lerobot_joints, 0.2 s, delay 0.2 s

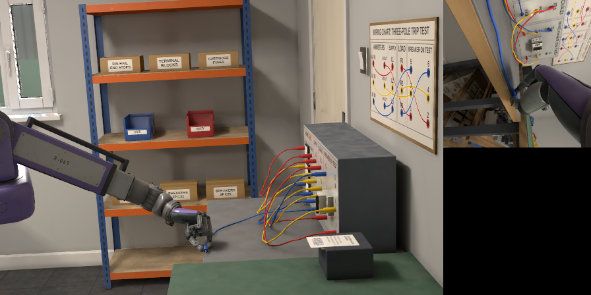R joints -16 60 52 -79 -63 71, 594 -45 810, -2 -71 -70, 89 -33 31, 0, tips 15 40 121, 16 63 122, 7 34 78, -8 29 71, -17 31 62. Torso joints 697. Base. Camera 111 -1605 1391, 33 93 -18, 94 -34 -5
{"j1.pos": -15.7, "j2.pos": 59.5, "j3.pos": 52.0, "j4.pos": -78.7, "j5.pos": -63.5, "j6.pos": 70.6, "grip.pos": 0, "thumb_x.pos": 15.1, "thumb_y.pos": 40.0, "thumb_z.pos": 121.2, "index_x.pos": 15.7, "index_y.pos": 62.6, "index_z.pos": 122.2, "middle_x.pos": 6.7, "middle_y.pos": 33.9, "middle_z.pos": 77.7, "ring_x.pos": -8.3, "ring_y.pos": 29.2, "ring_z.pos": 70.6, "little_x.pos": -17.1, "little_y.pos": 31.1, "little_z.pos": 62.4, "t1.pos": 696.7, "forward.pos": 0.0, "left.pos": 0.0, "turn_left.pos": 0.0}

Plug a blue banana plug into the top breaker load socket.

{"j1.pos": -11.5, "j2.pos": 62.3, "j3.pos": 23.5, "j4.pos": -81.3, "j5.pos": -52.1, "j6.pos": 61.0, "grip.pos": 0, "thumb_x.pos": 17.0, "thumb_y.pos": 52.9, "thumb_z.pos": 115.7, "index_x.pos": 17.5, "index_y.pos": 48.5, "index_z.pos": 118.4, "middle_x.pos": 6.8, "middle_y.pos": 32.5, "middle_z.pos": 71.4, "ring_x.pos": -8.1, "ring_y.pos": 28.6, "ring_z.pos": 64.5, "little_x.pos": -16.1, "little_y.pos": 31.1, "little_z.pos": 58.4, "t1.pos": 696.7, "forward.pos": 0.0, "left.pos": 0.0, "turn_left.pos": 0.0}
